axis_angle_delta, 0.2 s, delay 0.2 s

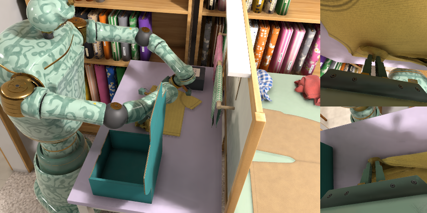R 427 39 33, -55 -3 -83, -4 100 0, 12. L 480 227 47, -61 20 -77, -33 -94 1, 12. Base. Camera 668 -867 944, -13 74 -66, 99 17 0

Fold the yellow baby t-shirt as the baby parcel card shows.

right position: 1.4 -0.4 -0.1; rotation: 0.04 -0.99 -0.10 0.1; gripper: 3.5
left position: 1.7 -0.3 0.1; gripper: 3.5
base: 0.0 0.0 0.0
